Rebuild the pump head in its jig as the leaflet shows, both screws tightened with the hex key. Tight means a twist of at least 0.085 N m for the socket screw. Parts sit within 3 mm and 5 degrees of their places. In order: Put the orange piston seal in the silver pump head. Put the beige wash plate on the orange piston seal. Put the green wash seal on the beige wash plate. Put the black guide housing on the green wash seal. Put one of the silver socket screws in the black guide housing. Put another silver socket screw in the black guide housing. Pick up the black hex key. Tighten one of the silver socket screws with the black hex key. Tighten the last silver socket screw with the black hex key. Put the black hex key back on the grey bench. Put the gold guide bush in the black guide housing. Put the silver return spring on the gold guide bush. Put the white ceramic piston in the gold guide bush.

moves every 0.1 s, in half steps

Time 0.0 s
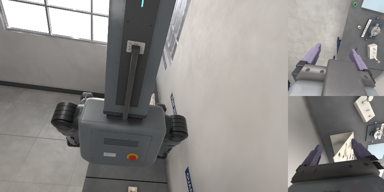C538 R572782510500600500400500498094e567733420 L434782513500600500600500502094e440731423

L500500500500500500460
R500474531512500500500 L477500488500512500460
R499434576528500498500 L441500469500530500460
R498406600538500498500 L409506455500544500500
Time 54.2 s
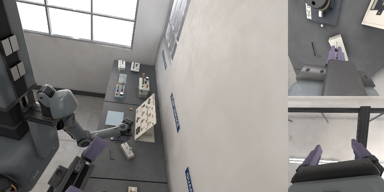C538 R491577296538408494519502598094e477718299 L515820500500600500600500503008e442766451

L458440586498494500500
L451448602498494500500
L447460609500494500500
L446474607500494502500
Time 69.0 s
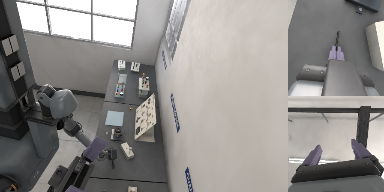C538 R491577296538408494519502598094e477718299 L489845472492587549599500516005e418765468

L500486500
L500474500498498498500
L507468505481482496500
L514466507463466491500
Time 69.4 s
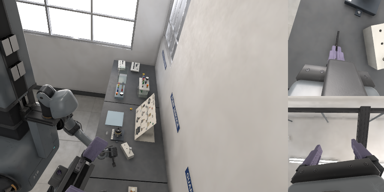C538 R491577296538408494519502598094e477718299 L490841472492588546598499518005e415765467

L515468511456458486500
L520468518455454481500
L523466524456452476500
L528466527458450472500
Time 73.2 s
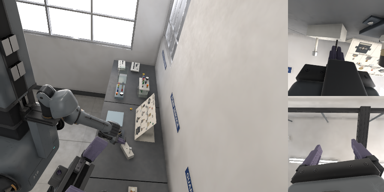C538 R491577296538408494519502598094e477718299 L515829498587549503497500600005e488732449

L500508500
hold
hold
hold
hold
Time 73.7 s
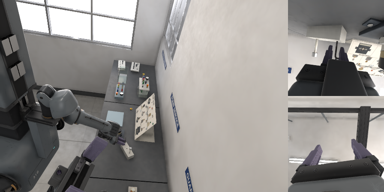C538 R491577296538408494519502598094e477718299 L515830498587549503497500600024e488732449

L496498499
L473486499
L451474500500504502500
L455470501504518511500
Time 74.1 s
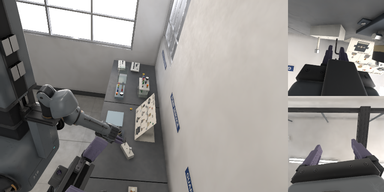C538 R491577296538408494519502598094e477718299 L508826498586551500500500600024e487734445

L476472501509534523500
L496474501510544529500
L504478501509550533500e415586442
L506480501512556536500e402586469
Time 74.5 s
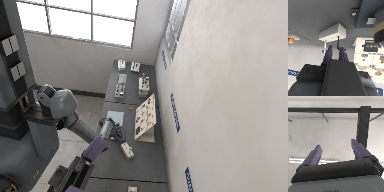C538 R491577296538408494519502598094e477718299 L507820498567570477535497594024e474750430

L510484498514560538500e402574508
L514490497521562534500e416554527
L516494499532560526500
L518498500537560521500
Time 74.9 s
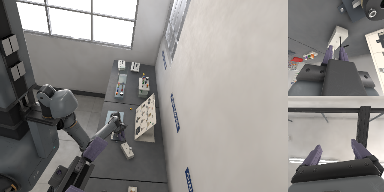C538 R491577296538408494519502598094e477718299 L510818498534589470574494567024e455763433

L519502502539562521500
L519502502539562521500
L518504500539560519500
L518510500534556518500
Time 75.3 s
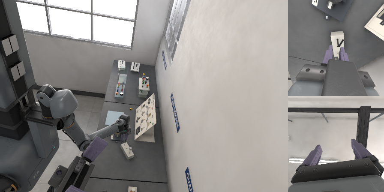C538 R491577296538408494519502598094e477718299 L514819498508599488597495523024e445767443

L516514501530550516500
L513530502518534511500
L504554499
L502544498498502498500
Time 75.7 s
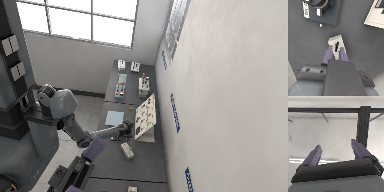C538 R491577296538408494519502598094e477718299 L516827498500600498600501503024e442767448

L502518498498500498476
hold
hold
hold
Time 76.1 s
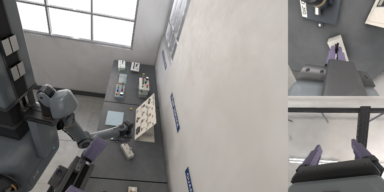C538 R491577296538408494519502598094e477718299 L516828498500600498600500503004e443767448

hold
hold
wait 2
L500478500
L500458500
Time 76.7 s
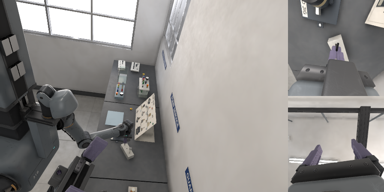C538 R491577296538408494519502598094e477718299 L516826498500600498600500503004e443767448

L498452500
L498456500
L500472500
hold
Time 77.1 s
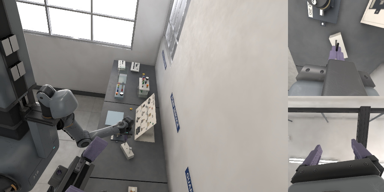C538 R491577296538408494519502598094e477718299 L516818498500600498600500503004e441767449

hold
hold
hold
R500496500
R500492500e500492500 L500502502e504490497
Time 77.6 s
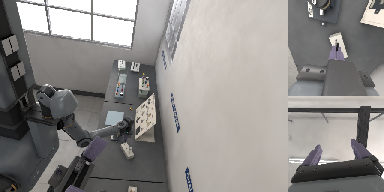C538 R491576296538408494519502598094e477718299 L516818498500600498600500503004e442767449

R500486500e498486500 Le503482495
R500480500e500480500 Le503478495
R500474500e500474500 Le503474495
R500470500e500470500 Le505470493
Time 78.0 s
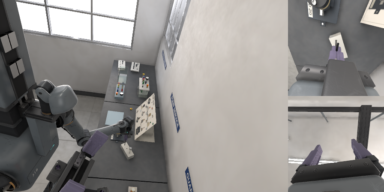C538 R491571296538408494519502598094e477713299 L516818498500600497600500503004e442762449

R500466500e500466500 Le505464493
R500464500e500464500 Le507462493
R500462500e500462500 Le507460494
R500460500e500460500 Le507460494
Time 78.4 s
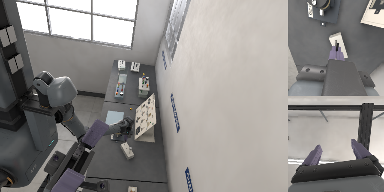C538 R491564296538408494519502598094e477705299 L516818498500600497600500503004e444753447

R500458500e500458500 Le507458496
R500460500e500460500 Le510456498
R500462500e498462500 Le510456498
R500466500e498466500 Le510458500
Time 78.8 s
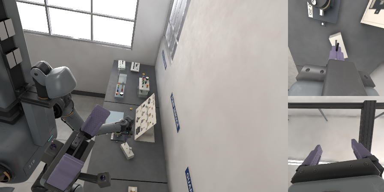C538 R491553296538408494519502598094e477696299 L516818498500600497600500503004e446744447

R500468500e500468500 Le509464502
R500472500e500472500 L500498500e507470503
R500476500e500476500 Le506474501
R500482500e500482500
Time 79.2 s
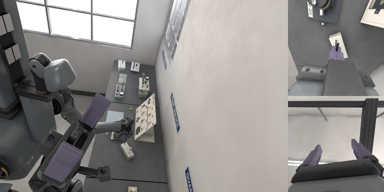C538 R491548296538408494519502598094e477689299 L516818498500600497600500503004e448736447

R500490500 L500498500
R500496500
hold
R500498500
hold
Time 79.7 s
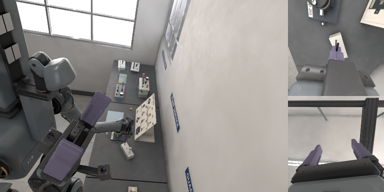C538 R491547296538408494519502598094e477688299 L516818498500600498600500503004e448735447

hold
L497490507500474500500
L495478513500446500500
L490472522500424500500
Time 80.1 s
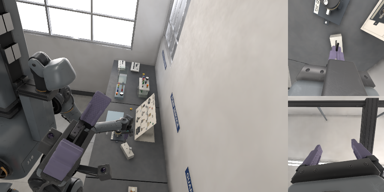C538 R491547296538408494519502598094e477688299 L515814500501600498595500531004e449735446

L486472531500410502500
L483474536500404502500
L483474536500402502500
L481476537500402502500
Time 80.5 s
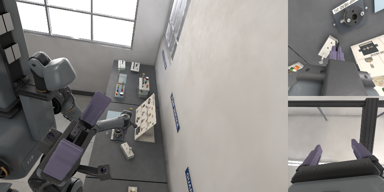C538 R491547296538408494519502598094e477688299 L511809508502600499549500587004e453733447

L481478539500404502500
L481478539500404502500
L481478539500402502500
L479480539500402502500e529474523
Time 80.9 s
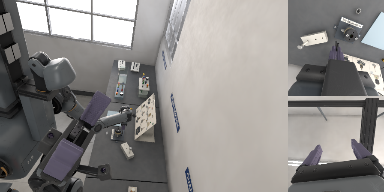C538 R491547296538408494519502598094e477688299 L507804516502600500475501597004e460729451

L480482541500404502500e528472527
L480484541500404502500e532468528
L480486541498402502500e533468530
L478488541498402502500
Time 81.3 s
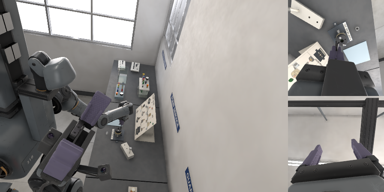C538 R491547296538408494519502598094e477688299 L502801526500600500415500553004e466722457

L478492541500404502500
L480500541500404500500
L481508537500406500500
L487514527500420502500
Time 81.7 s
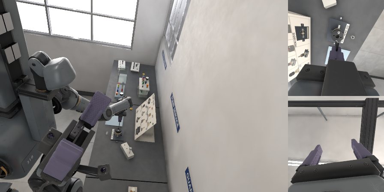C538 R491547296538408494519502598094e477688299 L498801533500600500400500491004e471715465

L495520513500442502500
L499514504500470500500
L498504500500490500500
hold
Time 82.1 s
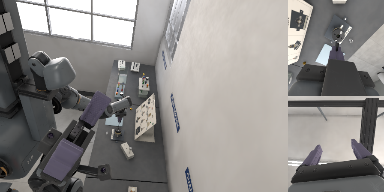C538 R491547296538408494519502598094e477688299 L498804535500600500407500464004e472712468

hold
L502502500
L502506498
L502508498
L500506498500506498500
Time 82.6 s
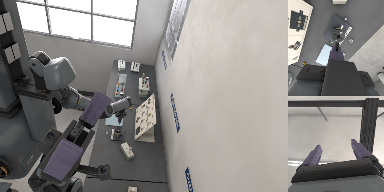C538 R491547296538408494519502598094e477688299 L498805535500600500407500464004e472712468

L500502500500528498500
L500502500500554500500e484518493
L500502500500574500500
L500502500500586500500
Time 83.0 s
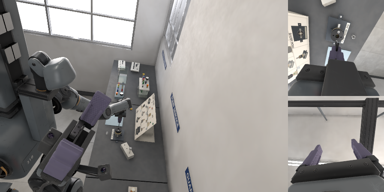C538 R491547296538408494519502598094e477688299 L498805535500600500400500493004e469715467

L500500500500590500500
L500500500502592500500
L500502500502596500500e465532487
L500504500500592500500
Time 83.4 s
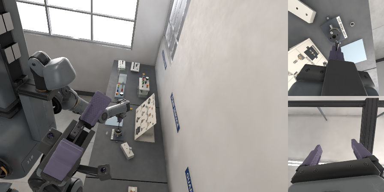C538 R491547296538408494519502598094e477688299 L498805535500600500419500559004e464721465

L500504500500558500500
L500504498500520500500
hold
L500502500
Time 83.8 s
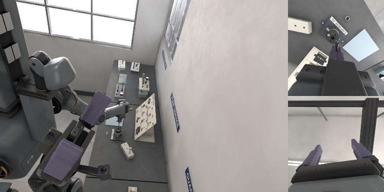C538 R491547296538408494519502598094e477688299 L498806535500600500445500584004e461723464

L500502500500506500500
L500502500500548500500
L500502500500590498500
L500502500500608498500
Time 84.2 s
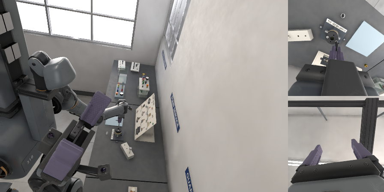C538 R491547296538408494519502598094e477688299 L498806535500600500478501598004e457725464

L500502500500614500500
L500502498502614500500
L498502498502614500500
L498502500500614500500
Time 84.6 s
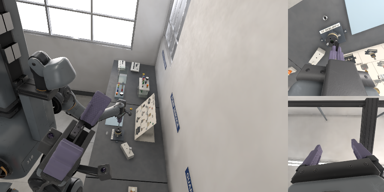C538 R491547296538408494519502598094e477688299 L498806534501600500561500580004e449730463

L498502500500614500500
L498502500500614500500
L500502500502612500500
L500502502502612500500
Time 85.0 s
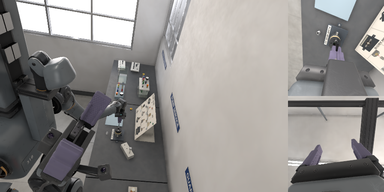C538 R491547296538408494519502598094e477688299 L498806534500600499599500516004e444731464

L500502502502614500500
L500502502502614500500e481494528
L500502502500612500500
L500502502500612500500
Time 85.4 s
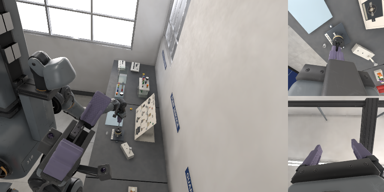C538 R491547296538408494519502598094e477688299 L498806534500600500568500427004e440730470

L500502500500614498500
L500502500500614498500
L502502500500612500500
L502502500502612500500
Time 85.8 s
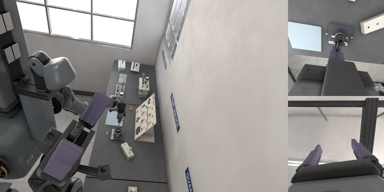C538 R491547296538408494519502598094e477688299 L498806535500600500498500400004e438726478

L502502500500612498500
L500502500500612500500
L500500500500612500500
L500500500500612500500
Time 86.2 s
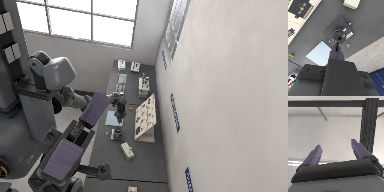C538 R491547296538408494519502598094e477688299 L498806535500600499416500446004e438719488

L500500500502612500500e501476526
L500500500502612500500
L500500500502606500500
L500500502500564500500
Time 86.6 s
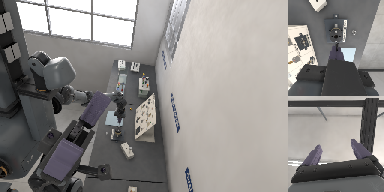C538 R491547296538408494519502598094e477688299 L498806534500600500404500528004e439713493

L500500502500520500500
hold
L500500500502500500500
hold
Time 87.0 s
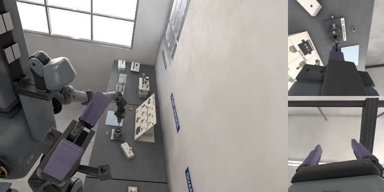C538 R491547296538408494519502598094e477688299 L498806534500600499407500536004e439712494

hold
L500494502500492500500
L500488502500480500500
L500490502500446500500e493516487
